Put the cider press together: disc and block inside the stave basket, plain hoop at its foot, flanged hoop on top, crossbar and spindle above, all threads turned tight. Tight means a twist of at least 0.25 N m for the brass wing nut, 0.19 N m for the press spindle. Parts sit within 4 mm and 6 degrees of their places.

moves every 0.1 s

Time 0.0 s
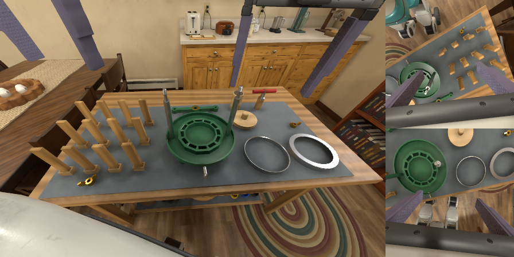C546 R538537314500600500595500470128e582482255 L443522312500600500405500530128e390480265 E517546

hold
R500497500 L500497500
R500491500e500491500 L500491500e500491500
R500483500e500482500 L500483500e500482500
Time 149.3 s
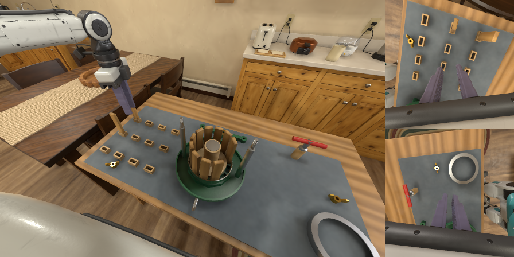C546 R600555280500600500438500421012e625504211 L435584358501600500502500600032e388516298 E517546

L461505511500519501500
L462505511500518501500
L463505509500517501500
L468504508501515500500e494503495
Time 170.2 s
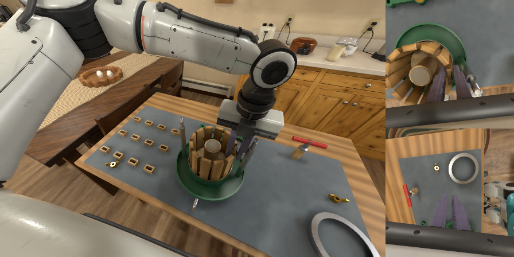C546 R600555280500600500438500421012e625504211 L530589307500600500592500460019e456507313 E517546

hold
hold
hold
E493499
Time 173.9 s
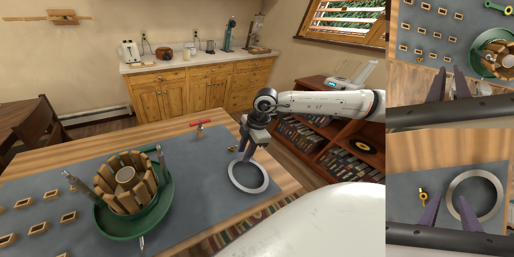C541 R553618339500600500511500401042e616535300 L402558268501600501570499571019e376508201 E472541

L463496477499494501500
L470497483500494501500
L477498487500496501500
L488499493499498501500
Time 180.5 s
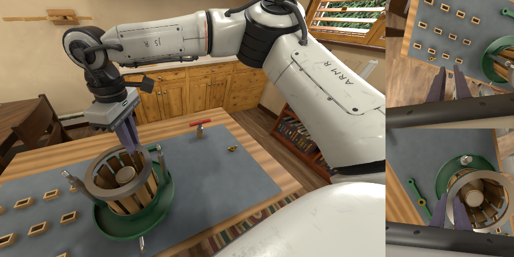C541 R454581318499600499485499401016e530508320 L389557261500600500564500576019e374514191 E472541

R500504500
R500504499
R500505499
R500505500
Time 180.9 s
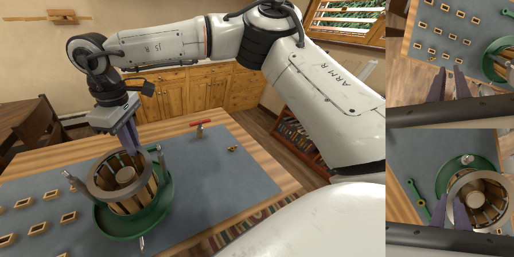C541 R454583318499600499485499401016e529509320 L389557261500600500564500576019e374514191 E472541

R500504500
R500504500
R501504500
R501504500
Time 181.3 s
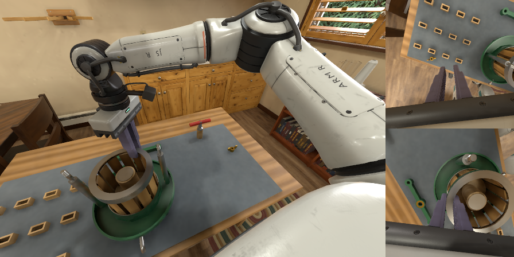C541 R454585318499600499485499401016e529510321 L389557261500600500564500576019e374514191 E472541

R500504500
R499504499500500500510
hold
R500502499
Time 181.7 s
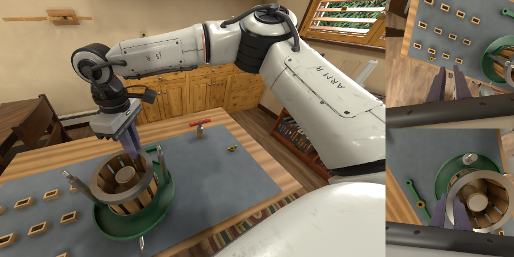C541 R454587318499600500485500401018e529511321 L389557261500600500564500576019e374514191 E472541

hold
hold
hold
hold
hold
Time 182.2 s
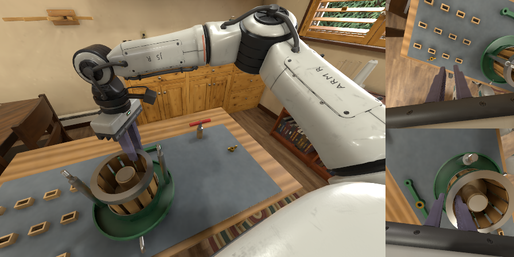C541 R454587318499600499485499401026e529511321 L389557261500600500564500576019e374514191 E472541

R500492500
R500482500
R500474501500498500500
R501469505500497500500
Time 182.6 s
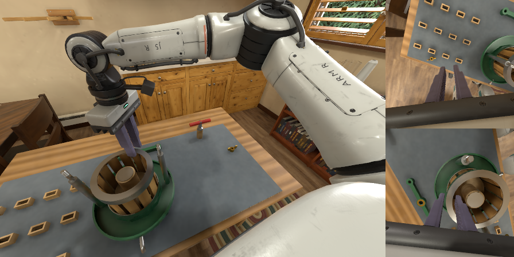C541 R454580318499600499486499401026e530508320 L389557261500600500564500576019e374514191 E472541

R504466514500495500500
R506466525500492499500
R508471535500491499500
R509478541501491500500
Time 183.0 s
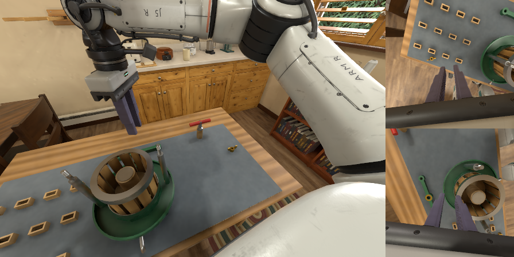C541 R456567326499600499495499400026e531505319 L389557261500600500564500576019e374514191 E472541

R510484544501491500500
R510487544501491499500
R509489540501492499500
R507491535501493500500
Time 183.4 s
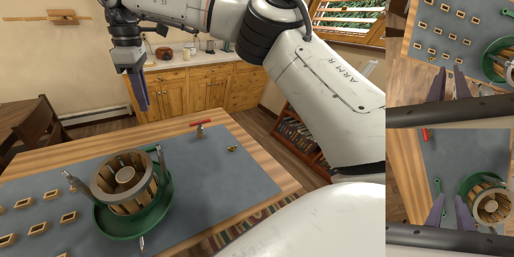C541 R461559347500600499510499400026e529507319 L389557261500600500564500576019e374514191 E472541

R506493529501495500500
R505495522501496500500
R503497512
hold
